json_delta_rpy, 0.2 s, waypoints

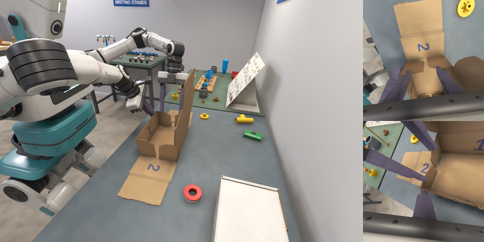R 410 129 859, 34 44 -83, 8 -89 -44, 0. L 492 126 894, -2 -30 -95, 100 -10 1, 75. Base. Camera 612 -553 1255, -9 85 -52, 99 12 3

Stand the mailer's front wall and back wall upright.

{"right": {"position": {"x": -18.4, "y": -19.2, "z": 8.9}, "rotation": {"roll": -1.1, "pitch": 0.5, "yaw": -0.5}}, "left": {"position": {"x": -3.2, "y": 0.0, "z": -13.1}, "rotation": {"roll": 0.6, "pitch": 0.5, "yaw": -0.1}, "grip": 0.59}, "base": {"forward": 0.1, "left": 0.0, "turn_left": 0.0}}
